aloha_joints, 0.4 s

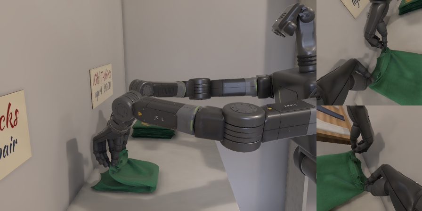R joints 97 11 -78 53 78 -60 5, 701 -15 98, 0 0 -100, 81 59 0, 0, tips 16 40 125, 21 54 127, 5 51 125, -13 47 122, -28 49 110. L joints 98 23 -80 52 93 -60 -18, 708 127 99, 0 0 -100, -72 69 0, 0, tips 13 -46 123, 21 -45 124, 5 -55 127, -13 -47 122, -28 -49 109. Torso joints 182. Base. Camera 556 998 459, 1 -98 -21, -100 0 -3
[1.703, 0.409, -1.399, 0.915, 1.628, -1.054, -0.309, 0.00, 0.013, -0.046, 0.123, 0.021, -0.045, 0.124, 0.005, -0.055, 0.127, -0.013, -0.047, 0.122, -0.028, -0.049, 0.109, 1.685, 0.200, -1.367, 0.924, 1.355, -1.053, 0.094, 0.00, 0.016, 0.040, 0.125, 0.021, 0.054, 0.127, 0.005, 0.051, 0.125, -0.013, 0.047, 0.122, -0.028, 0.049, 0.110, 0.182, 0.000, 0.000, 0.000]

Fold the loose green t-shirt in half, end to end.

[1.656, 0.353, -1.389, 0.797, 1.637, -1.018, -0.395, 0.00, 0.021, -0.081, 0.102, 0.018, -0.028, 0.114, 0.005, -0.041, 0.119, -0.013, -0.048, 0.122, -0.028, -0.049, 0.109, 1.639, 0.157, -1.359, 0.817, 1.352, -1.003, 0.018, 0.00, 0.021, 0.082, 0.102, 0.019, 0.028, 0.115, 0.005, 0.041, 0.120, -0.013, 0.047, 0.122, -0.028, 0.049, 0.110, 0.182, 0.000, 0.000, 0.000]
